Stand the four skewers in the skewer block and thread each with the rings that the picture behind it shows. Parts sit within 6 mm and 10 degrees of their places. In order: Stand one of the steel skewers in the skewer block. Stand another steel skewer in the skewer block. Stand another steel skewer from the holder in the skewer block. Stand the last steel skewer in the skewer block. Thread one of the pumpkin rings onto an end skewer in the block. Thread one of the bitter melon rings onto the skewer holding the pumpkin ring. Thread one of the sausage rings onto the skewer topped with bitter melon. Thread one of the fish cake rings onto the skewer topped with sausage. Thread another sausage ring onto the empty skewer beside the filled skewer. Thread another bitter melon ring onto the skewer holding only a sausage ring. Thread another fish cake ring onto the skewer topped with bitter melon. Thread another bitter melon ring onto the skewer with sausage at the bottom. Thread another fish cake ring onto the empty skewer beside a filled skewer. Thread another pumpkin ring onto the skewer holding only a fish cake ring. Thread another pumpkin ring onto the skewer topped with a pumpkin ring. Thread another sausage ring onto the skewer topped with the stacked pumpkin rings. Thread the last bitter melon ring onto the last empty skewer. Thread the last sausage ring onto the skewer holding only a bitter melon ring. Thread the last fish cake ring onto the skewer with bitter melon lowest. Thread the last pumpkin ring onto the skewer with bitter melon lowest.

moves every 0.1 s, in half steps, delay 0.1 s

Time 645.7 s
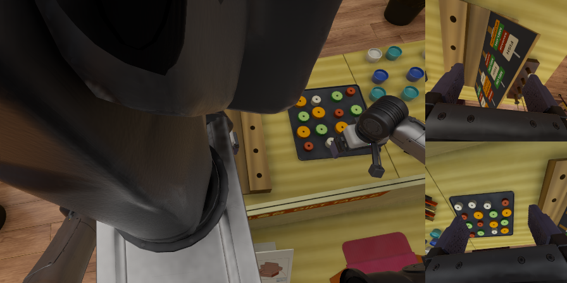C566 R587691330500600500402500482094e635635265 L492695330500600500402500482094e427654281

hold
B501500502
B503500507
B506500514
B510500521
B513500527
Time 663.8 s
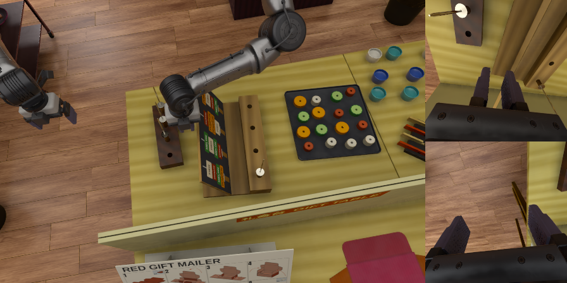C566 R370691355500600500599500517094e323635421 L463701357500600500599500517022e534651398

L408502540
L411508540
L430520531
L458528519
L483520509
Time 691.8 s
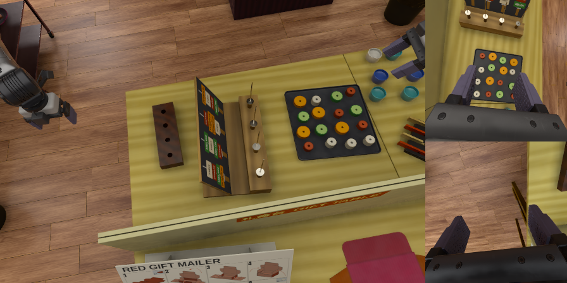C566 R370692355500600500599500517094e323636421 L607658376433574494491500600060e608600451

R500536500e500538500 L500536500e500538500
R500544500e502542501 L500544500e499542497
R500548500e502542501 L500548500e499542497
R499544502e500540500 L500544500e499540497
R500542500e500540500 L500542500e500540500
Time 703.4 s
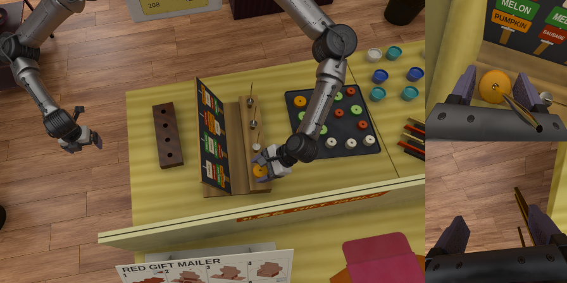C566 R370741355500600500599500517094e323684421 L525734328435575486479500598060e581674408

L557494513
L583494529500498500500
L591496543500496500494
L583502564500486500500
L568512581502474501500e561478593
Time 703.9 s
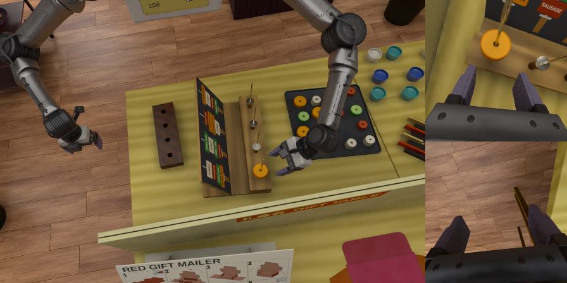C566 R370740354500600500599500517094e323684421 L545733338436575482474500597055e592672421

L557516592502470501500
L551516594500470500500
L550516595500472500500
L550516595500472500500
L550516595500470500500
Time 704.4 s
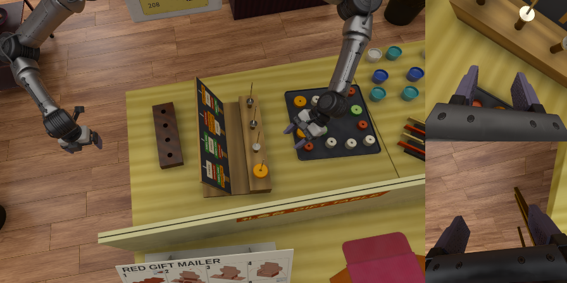C566 R370741355500600500599500517094e323684421 L559737363443575465448500586054e605664448

L550518595499470502500
L550520595499472502500
L548524592500474500500
L536530568500476500500
L523534544502478501500
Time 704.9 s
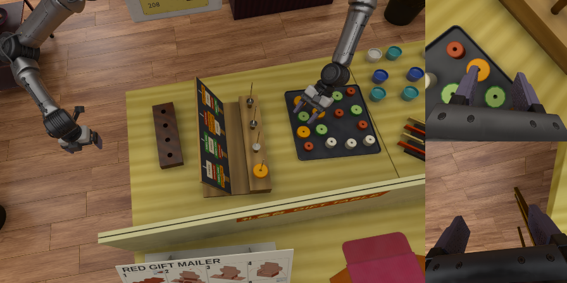C566 R370741355500600500599500517094e323684421 L572743387454574451428500569054e608653467

L509524520502486501500
L504510505
hold
hold
L500516500
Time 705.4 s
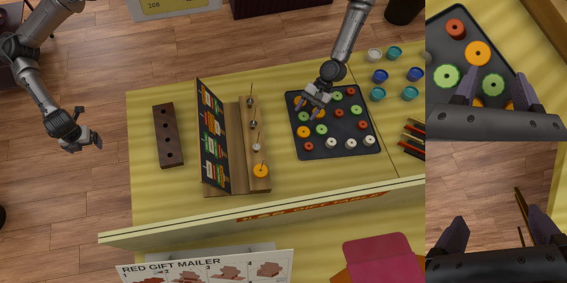C566 R370741355500600500599500517094e323684421 L573746389457574449424500565054e608654468

L499534502500500500497
L497540501
L498536499
L502522501
hold
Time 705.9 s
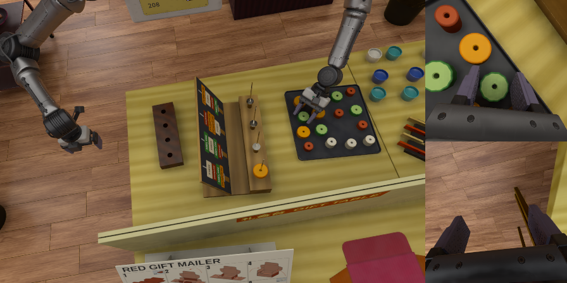C566 R370741355500600500599500517094e323684421 L573755389456574449424499565051e607660467

hold
L500500500500500500486
hold
hold
hold
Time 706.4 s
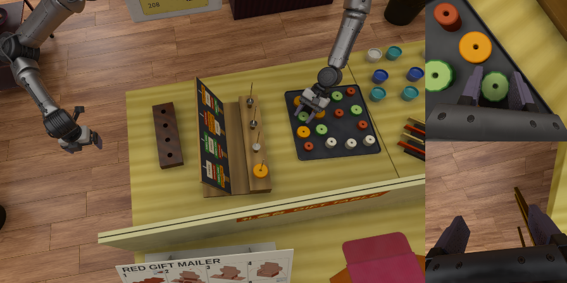C566 R370741355500600500599500517094e323684421 L573755390457574449424500565040e607660467

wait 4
L500472500500504500500
L497442498500510500500
L487420483500516500500
L471412464500522500500
L454420444500522500500
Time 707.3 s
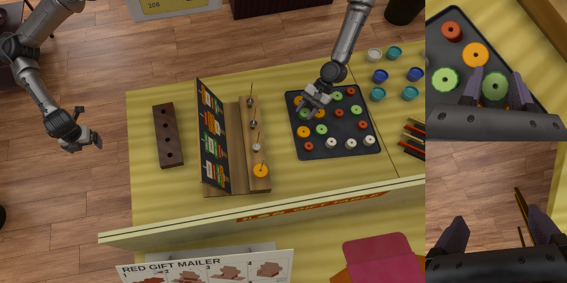C566 R370741355500600500599500517094e323684421 L571742387452574453430500571040e609652467

L446432430500520500500
L440438425500520500500e497514447
L440438425500520500500
L442438426499520502500
L443440428499520502500
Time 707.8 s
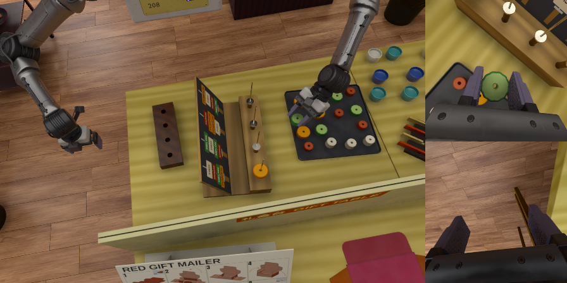C566 R370741355500600500599500517094e323684421 L556723369444575463445500583040e607656454

L442438426500520500500
L442438426500520500500
L442440426500520500500
L442442426500518500500
L440444425500518500500
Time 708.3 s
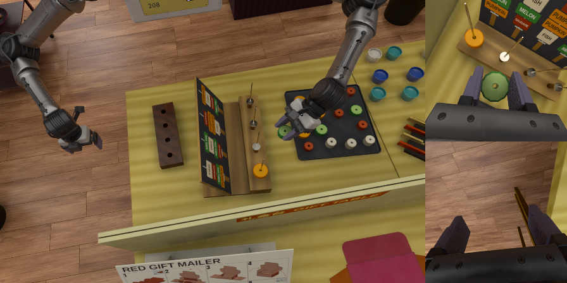C566 R370741355500600500599500517094e323684421 L541707349438575475461500592040e601660432

L440452425497518501500
L444466427497518501500
L450484435500518500500
L466506459500512500500e463502445
L484522481
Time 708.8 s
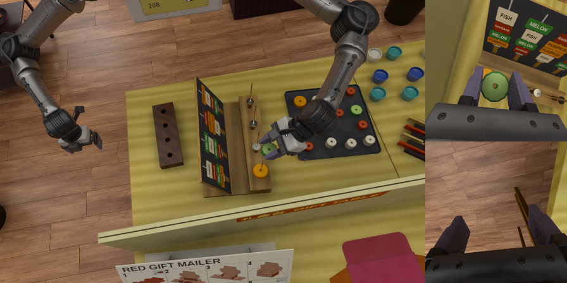C566 R370741355500600500599500517094e323684421 L526698330435574485478500597040e589661411

L497520493
L500510500500500500500
hold
hold
L502504501
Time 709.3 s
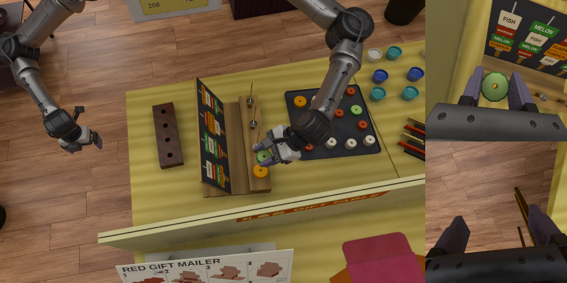C566 R370741355500600500599500517094e323684421 L525701328434574485478500598040e588662410

L502508501
L502516501
L500522500
L500538500
L500554500
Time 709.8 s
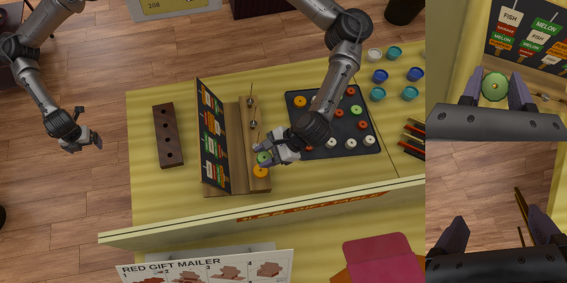C566 R370741355500600500599500517094e323684421 L525705328434574485478500598040e587664410

L501580503
L498590503
L498588503
L498574503
L500556504
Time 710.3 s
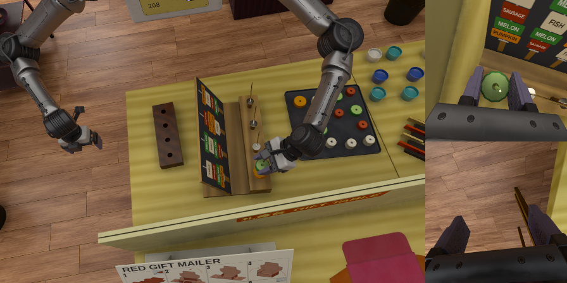C566 R370741355500600500599500517094e323684421 L525723328434574485478500598040e583674410

L500538504501500498516
L498522503
hold
hold
hold
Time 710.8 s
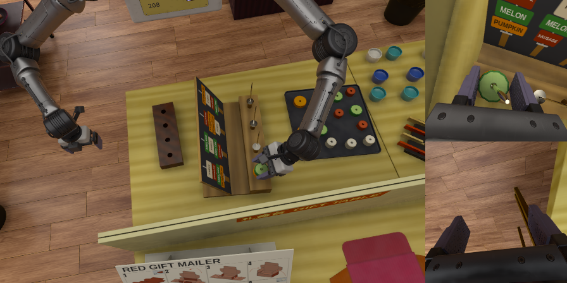C566 R370741355500600500599500517094e323684421 L525730328435574485478500598056e582676410

hold
hold
hold
L527496505e512488507
L560494513
L588494525500502500500
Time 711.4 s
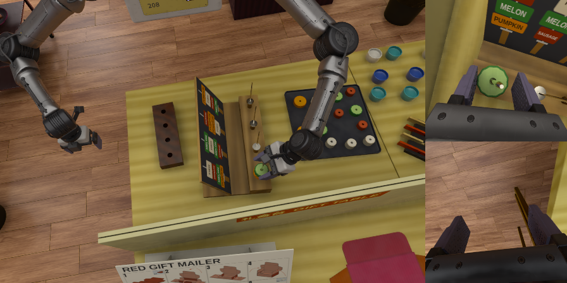C566 R370740355500600500599500517094e323684421 L531729330435574485478500598056e585674412

L597502537500504500487
L596514550500508500500
L588526562500514500500
L584534569500518500500
L581538572500520500500
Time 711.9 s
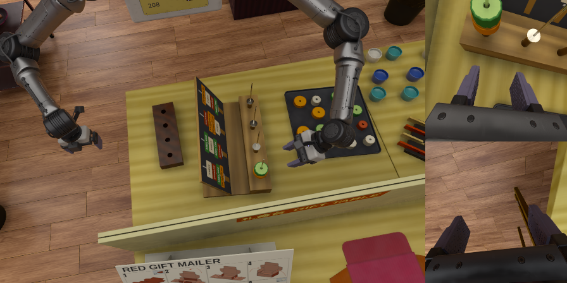C566 R370741355500600500599500517094e323684421 L556733344434574492488501599043e593673425

L578540572502518501500e520498537
L573542569502516501500e516498531
L557546553501516498500
L536544533501514498500
L512528514500508500500
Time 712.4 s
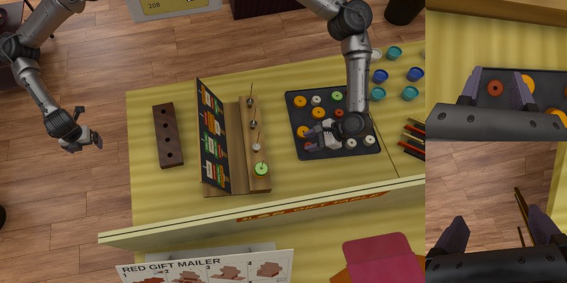C566 R370741355500600500599500517094e323684421 L573745360433574502503500600043e596675432

L502510504
hold
hold
L499516497
L499534497500500500497
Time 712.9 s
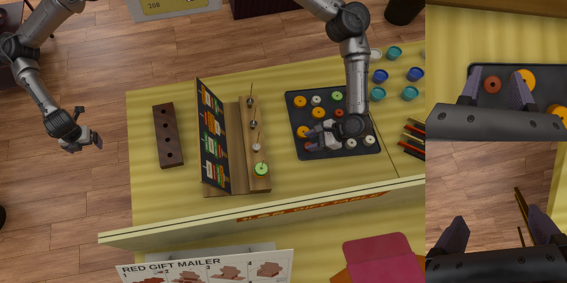C566 R370741355500600500599500517094e323684421 L573747360433574503504500600043e595676431

L498540499
L497536501
L500522500
hold
hold
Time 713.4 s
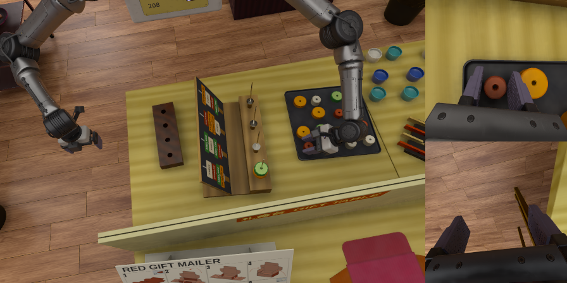C566 R370741355500600500599500517094e323684421 L573755360433574503504500600040e591680429

L500500500500500500488
hold
hold
hold
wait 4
L500474500
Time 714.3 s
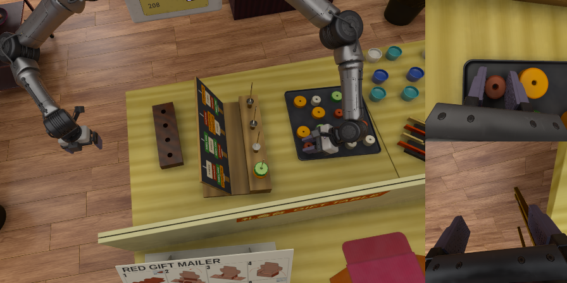C566 R370741355500600500599500517094e323684421 L573755360433574503504500600031e591680429

L498446499500498500500
L490420489500496500500
L475410480500496500500
L453412469500496500500e516460500
L439420461500496500500e507468485
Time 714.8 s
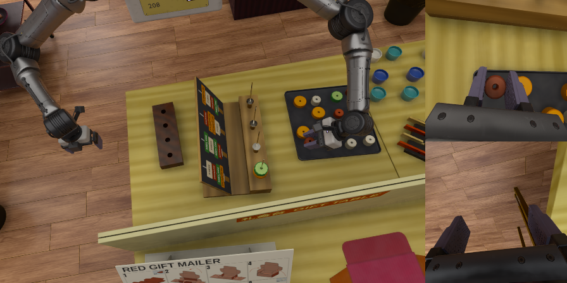C566 R370741355500600500599500517094e323684421 L567735356433574501501500600031e597671432

L436424459500496500500e501476479
L434426458500496500500e497480475
L434426458500494500500
L434426458
L434426458499496502500
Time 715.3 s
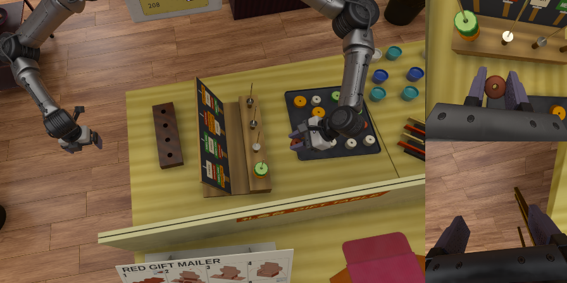C566 R370741355500600500599500517094e323684421 L550714345434575498497500600031e596665425

L433428455501496503500
L430434453502496501500
L426442453500496500500
L427460454500496500500
L438482460500496500500e468494453
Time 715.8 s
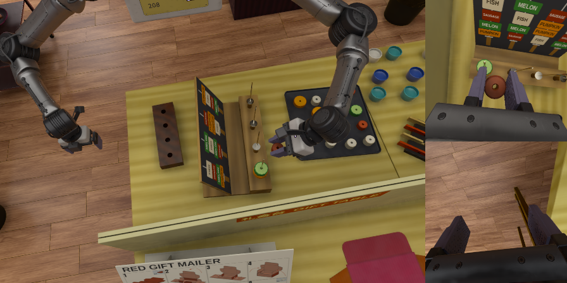C566 R370741355500600500599500517094e323684421 L531698332433575496493500600031e589662411

L460508474499496502500e479500473
L481524489
L494520499
L498508499
hold
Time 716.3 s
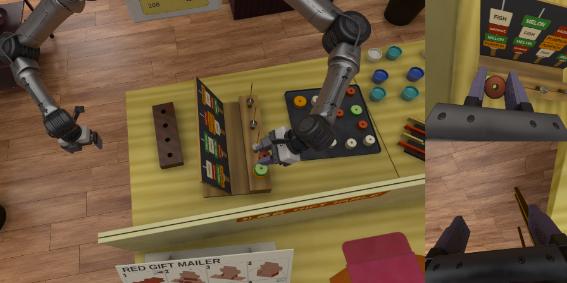C566 R370741355500600500599500517094e323684421 L525701329433574495492500600031e586663407

hold
L502504501
L502512501
L500516500
L498520499
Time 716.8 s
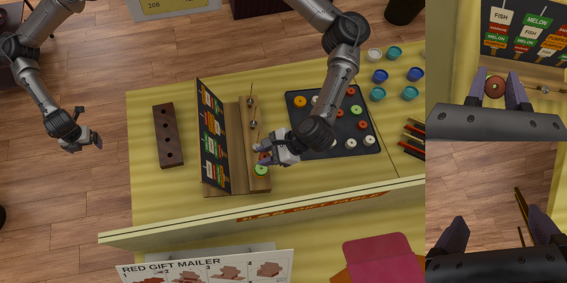C566 R370741355500600500599500517094e323684421 L525703329433574494492500600031e585664407

L500530500
L500544500
L501564503501500498500
L498576503
L498570503501500498496
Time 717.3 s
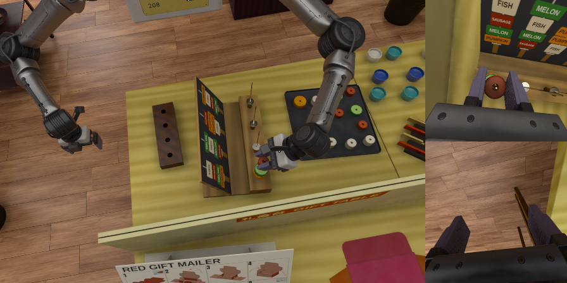C566 R370741355500600500599500517094e323684421 L525715328433574494492500600031e583670407

L500556504500500500508
L501542503
L501528503501500498514
L499518502501500498500
hold
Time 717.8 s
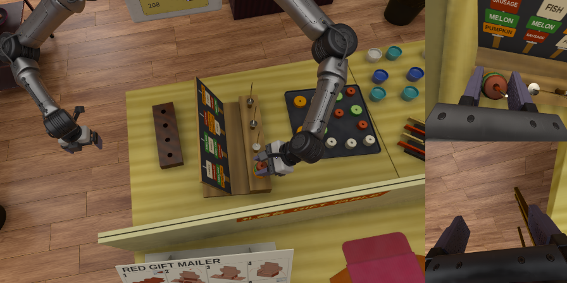C566 R370741355500600500599500517094e323684421 L525724329433574495492500600045e581674407

hold
hold
hold
L528498503
L560494505
L589494511e529484525
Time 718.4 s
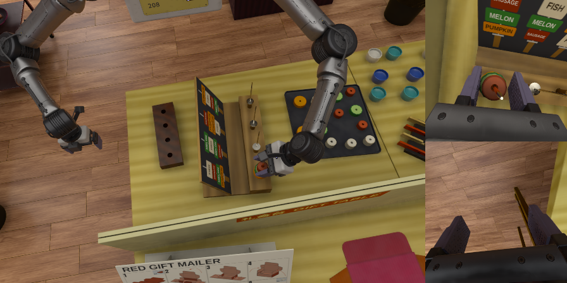C566 R370740355500600500599500517094e323684421 L529724329433574494492500600045e583673409

L602498517500496500500e534484532
L607506524500482500500e542488551
L603516534500470500500
L600524539500466500500
L599528541500464500500
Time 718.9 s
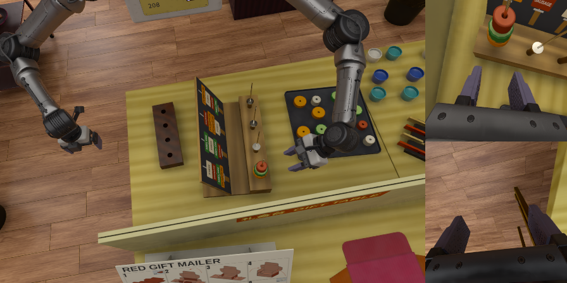C566 R370740355500600500599500517094e323684421 L556726336435574484476500597045e594671424

L599528541500464500500
L601528542500464500500
L601526542500464500500
L601526542500464500500e522486553
L601528542500464500500
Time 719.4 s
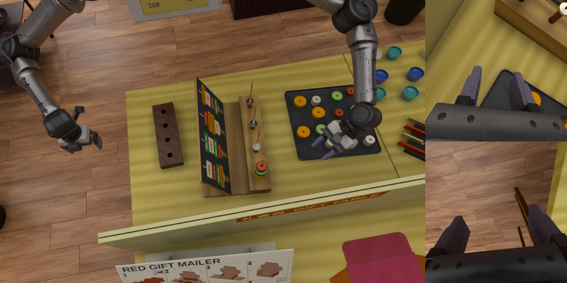C566 R370741355500600500599500517094e323684421 L583733347444574464445500584045e601669441

L601528542500466500500
L600530544500466500500
L595534540500468500500
L573538530501470498500
L545540518501472498500
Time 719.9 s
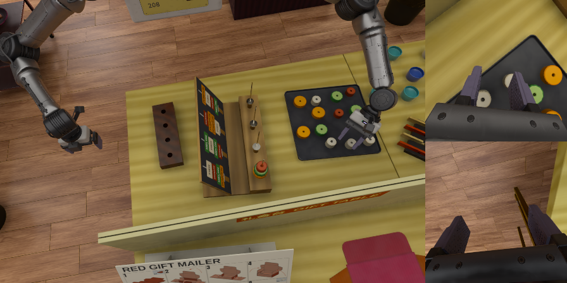C566 R370741355500600500599500517094e323684421 L610742358458574448422500563045e603669450

L521526508500482500500
L506510501
hold
hold
hold
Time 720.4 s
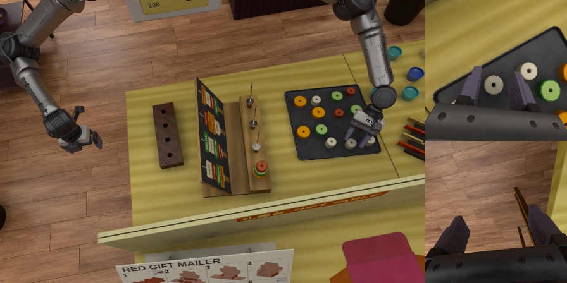C566 R370741355500600500599500517094e323684421 L614746360464574444416500554045e602671451

hold
L499516502
L497532501500500500495
L496540500
L498538499
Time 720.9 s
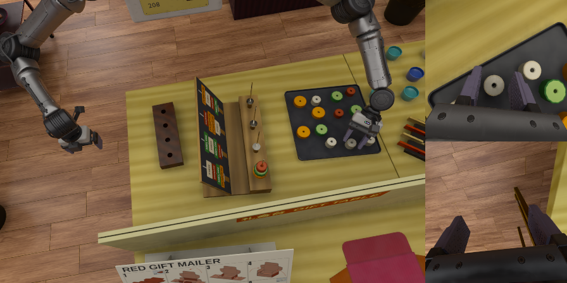C566 R370741355500600500599500517094e323684421 L613752360463574444416500554045e601675449

L500524500
hold
hold
L502500501500500500485
L500500500
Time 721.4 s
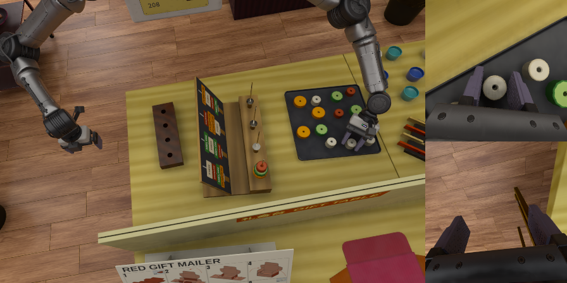C566 R370741355500600500599500517094e323684421 L613755360464574444416500554034e599677448

hold
hold
hold
hold
hold
L500500500500500500507
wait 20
L500470500500504500500
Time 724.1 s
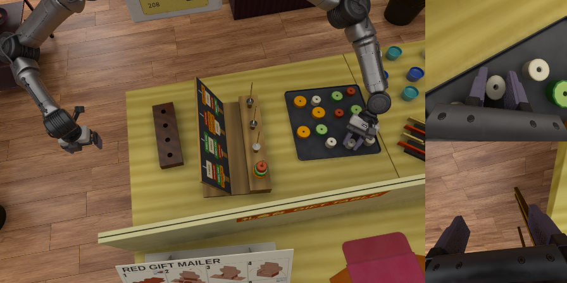C566 R370741355500600500599500517094e323684421 L613755360463574444416500554029e599677448

L494440499498512499500e522456513
L479420492499518497500
L454416484500522500500
L427426475502524501500
L409440469502522501500
